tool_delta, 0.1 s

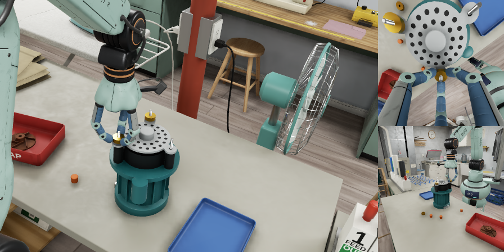R -89 518 664, 1 100 1, -16 1 -99, 21, tips 0 -19 147, 17 9 147, -15 9 146. Base. Camera 733, 8 58 81, 99 -13 0

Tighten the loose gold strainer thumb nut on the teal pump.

R500500500500500484499t500499500i501500500m499501500 B500500500
